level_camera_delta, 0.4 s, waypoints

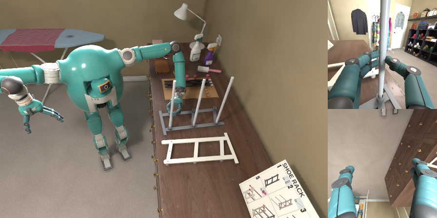R -534 754 598, 17 98 -3, 89 -14 44, 126, tips 0 -75 146, 12 74 147, -12 74 147. L 89 936 861, -31 0 -95, -95 0 31, 9, tips 0 13 144, 12 -13 146, -12 -13 146. Base. Camera 1105, 3 72 69, 100 -4 0

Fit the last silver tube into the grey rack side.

Ri500500500m500500500 L500510500500500500491t500466477i500532481m500531483 B500500500
